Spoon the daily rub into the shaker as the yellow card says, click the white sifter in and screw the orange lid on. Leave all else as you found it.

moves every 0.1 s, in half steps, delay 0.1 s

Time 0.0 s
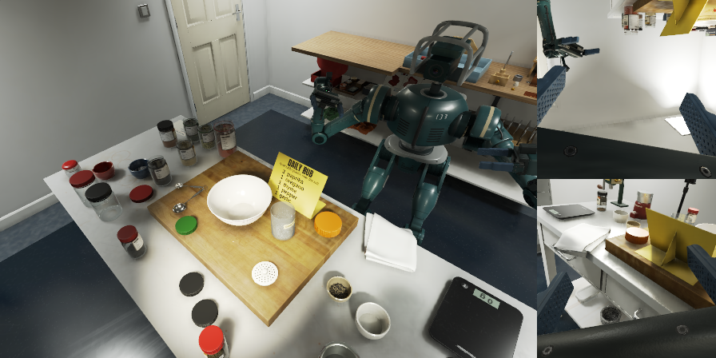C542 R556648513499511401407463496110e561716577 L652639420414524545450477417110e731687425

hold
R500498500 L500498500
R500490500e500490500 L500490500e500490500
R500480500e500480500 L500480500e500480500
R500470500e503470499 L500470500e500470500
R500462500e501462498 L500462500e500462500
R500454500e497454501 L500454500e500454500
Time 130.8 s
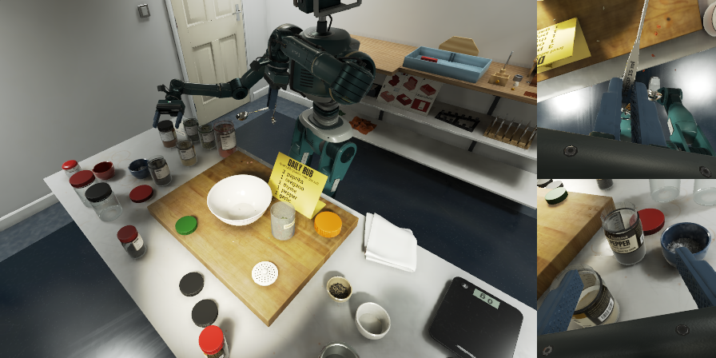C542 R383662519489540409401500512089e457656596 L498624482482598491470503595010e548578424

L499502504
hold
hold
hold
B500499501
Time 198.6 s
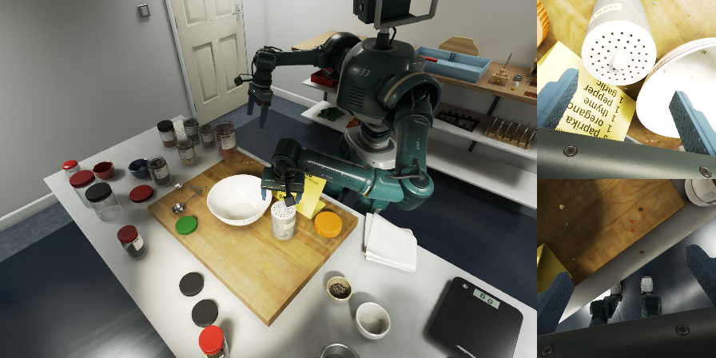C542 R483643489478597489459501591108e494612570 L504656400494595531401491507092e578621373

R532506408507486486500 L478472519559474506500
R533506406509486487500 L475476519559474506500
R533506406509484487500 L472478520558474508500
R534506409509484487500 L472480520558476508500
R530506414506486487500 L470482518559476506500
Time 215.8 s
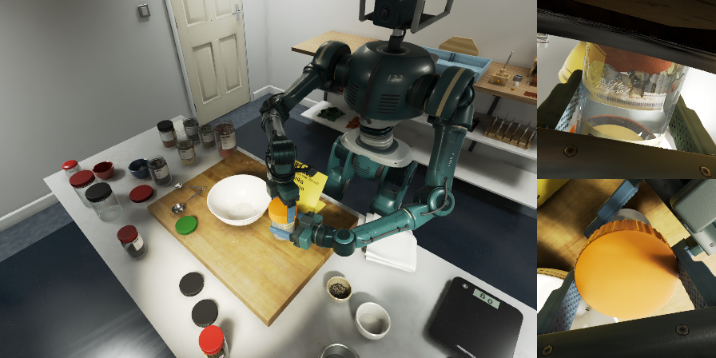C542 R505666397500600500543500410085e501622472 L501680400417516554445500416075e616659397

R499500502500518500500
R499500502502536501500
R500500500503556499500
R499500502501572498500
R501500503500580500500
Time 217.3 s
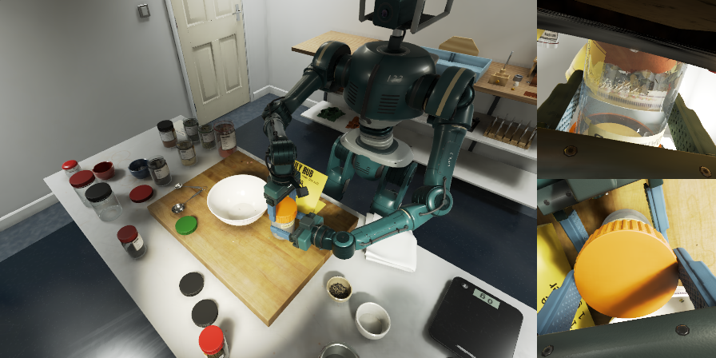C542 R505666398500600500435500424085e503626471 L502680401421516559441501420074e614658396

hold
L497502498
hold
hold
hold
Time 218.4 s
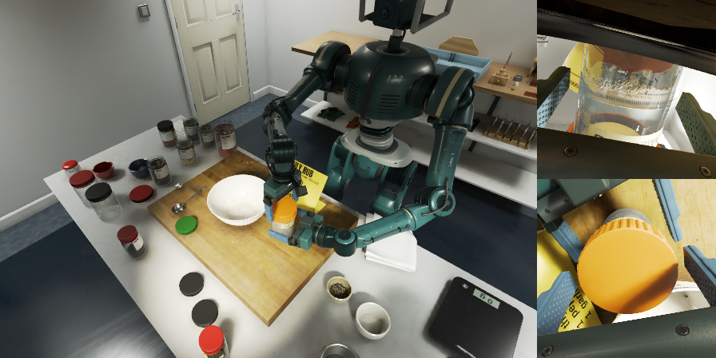C542 R505664398500600500430500429104e503626471 L502680400417515554446500416102e616659396

R504416519e480460508 L553482466
R505402535e462436520 L573470453
R506400548e453422533 L585458447
R509412564e447424549 L583446446
R511432573e449436557 L574440452
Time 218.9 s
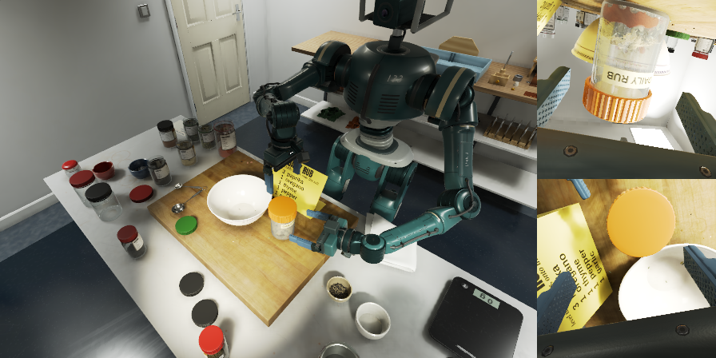C542 R506641406499600500430499429104e495613475 L519672388417516553446500416102e630657391

R508456566e460452555 L553448466e533478487
R506476548e473466540 L531464480e527478485
R503494524e487484523 L513484492e516488487
R501498506501500498500 L505492496
hold
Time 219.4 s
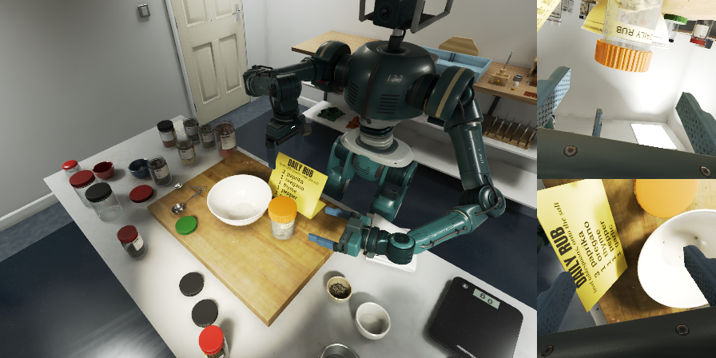C542 R508632419499600500430500429104e486601487 L529662382417516554446500416102e642651386

R500500500
hold
hold
hold
hold
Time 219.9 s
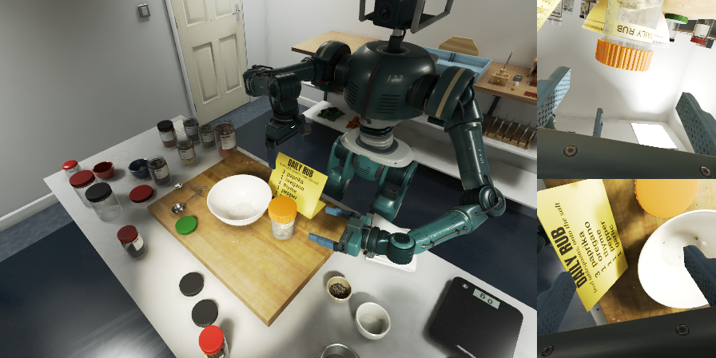C542 R508632419500600500430500429104e486601486 L530662382417516554446500416102e642651386

hold
hold
hold
hold
hold
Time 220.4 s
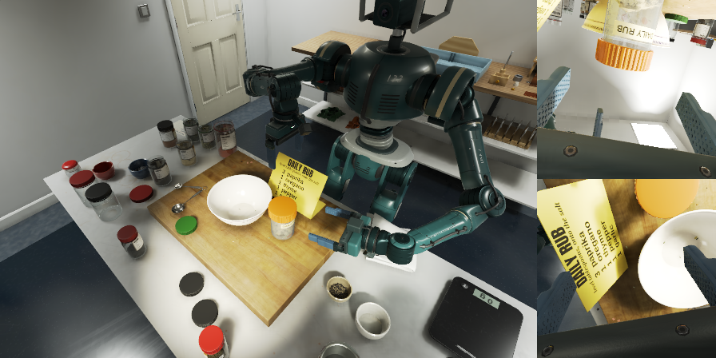C542 R508632419500600500430500429104e486601486 L530662382417516554446500416102e642651386

done
